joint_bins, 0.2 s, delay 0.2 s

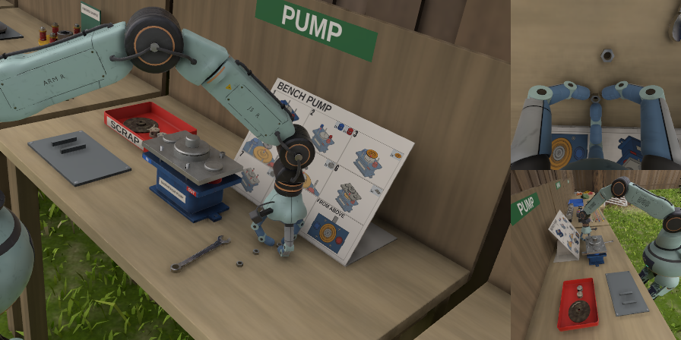R joints 34 53 72 5 49 -98, 499 -349 -1, 1 0 -100, 49 87 0, 21, tips 0 -18 132, 16 9 132, -16 9 132. Torso joints 288. Base. Camera -324 -1022 758, 64 60 -48, 73 -68 12

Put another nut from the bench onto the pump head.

128 128 128 128 128 128 20 128 128 128 128 128 128 128 128 128 128 128 128 128
